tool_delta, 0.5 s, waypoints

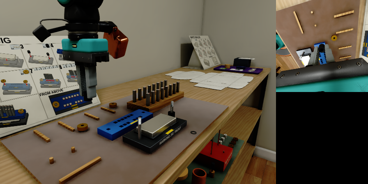R -120 123 431, -1 100 0, -77 0 64, 19. Camera 258, 0 28 96, 100 1 0

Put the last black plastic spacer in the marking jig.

R447392509500499500481
